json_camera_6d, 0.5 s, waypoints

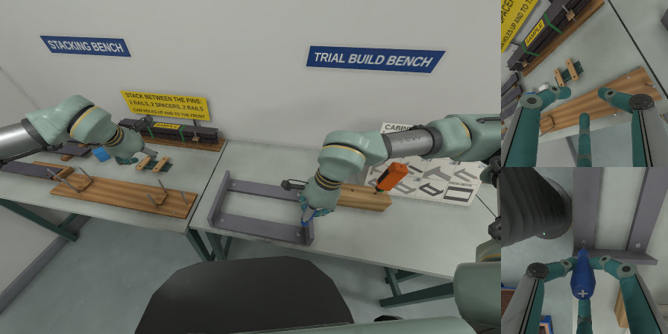R 176 137 501, -3 69 72, 61 -56 56, 21, tips 0 -20 146, 16 7 145, -16 9 145. L -367 -47 569, -11 21 97, 96 27 6, 48, tips 0 31 146, 28 -16 147, -28 -16 146. Base. Camera 621, 0 -70 -71
{"right": {"position": [0.176, 0.137, 0.501], "rotation": [-0.789, -0.457, 0.411, 0.614, -0.556, 0.561], "gripper": 0.021, "thumb": [0.000, -0.020, 0.146], "index": [0.016, 0.007, 0.145], "middle": [-0.016, 0.009, 0.145]}, "left": {"position": [-0.367, -0.047, 0.569], "rotation": [0.248, -0.942, 0.228, 0.962, 0.267, 0.056], "gripper": 0.048, "thumb": [0.000, 0.031, 0.146], "index": [0.028, -0.016, 0.147], "middle": [-0.028, -0.016, 0.146]}, "base": [0.000, 0.000, 0.000]}

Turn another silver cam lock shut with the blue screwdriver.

{"right": {"position": [0.176, 0.140, 0.504], "rotation": [-0.790, -0.456, 0.410, 0.613, -0.557, 0.561], "gripper": 0.007, "thumb": [-0.001, 0.002, 0.135], "index": [0.010, -0.002, 0.141], "middle": [-0.004, -0.008, 0.135]}, "left": {"position": [-0.367, -0.047, 0.569], "rotation": [0.249, -0.941, 0.228, 0.962, 0.268, 0.057], "gripper": 0.047, "thumb": [0.000, 0.031, 0.146], "index": [0.028, -0.016, 0.146], "middle": [-0.028, -0.016, 0.146]}, "base": [0.000, 0.000, 0.000]}
